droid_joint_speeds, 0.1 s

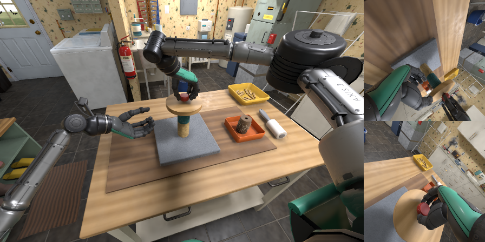R joints 103 29 -99 82 70 -110 123, 550 -193 256, 0 0 -100, 25 -97 0, 30, tips 15 25 124, 21 70 125, 4 71 125, -13 65 122, -28 67 110. L joints 34 25 -34 100 75 -61 132, 516 -41 221, 19 -97 13, -18 9 98, 42, tips 15 -18 124, 21 -75 125, 4 -75 125, -13 -76 122, -27 -77 109. Torso joints 350. Base. Head -19 40. Camera 97 -28 554, 70 -25 -67, -32 -95 1

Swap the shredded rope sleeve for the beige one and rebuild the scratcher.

[0.29, -0.44, -0.63, -0.68, 0.89, -0.05, 0.76, 0.83, -0.003, -0.055, 0.010, 0.005, 0.041, 0.005, 0.000, 0.035, 0.005, 0.000, 0.000, 0.000, 0.000, 0.000, 0.000, -0.01, 0.00, -0.01, 0.02, -0.01, 0.01, 0.01, 0.56, 0.000, 0.000, 0.000, 0.000, 0.000, 0.000, 0.000, 0.000, 0.000, 0.000, 0.000, 0.000, 0.000, 0.000, 0.000, 0.002, 0.000, 0.000, 0.00, 0.00, 0.00]
